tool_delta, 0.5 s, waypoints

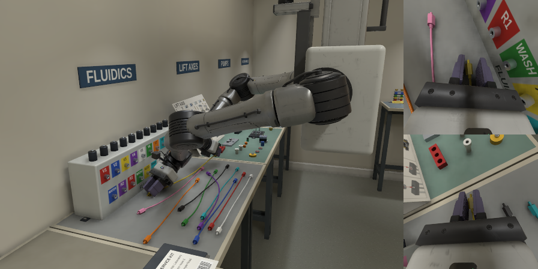R 61 437 1358, 51 58 64, 78 0 -63, 13. L -199 472 1025, -62 57 -54, -66 0 75, 26. Base. Camera 494, -1 25 97, 100 2 0

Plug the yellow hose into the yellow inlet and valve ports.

R500501500500500500487 L499500501500500500474 B500500500
